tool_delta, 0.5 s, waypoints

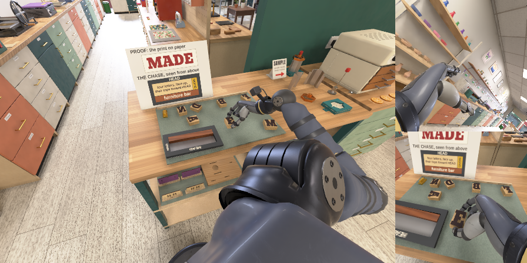R 145 464 498, -55 82 -15, -17 6 98, 29, tips 15 16 124, 15 76 125, 6 45 63, -10 43 55, -22 42 50. L -529 219 44, -42 -13 90, 84 33 44, 96, tips 15 12 123, 21 -106 124, 4 -106 125, -13 -107 122, -28 -104 102. Base. Head -49 47. Camera 541, 0 73 68, 100 0 0

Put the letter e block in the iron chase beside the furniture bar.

R568460561508500493484t501518497i502482497m500500500r500499500l501499501 L500500500 B500500500 E501500
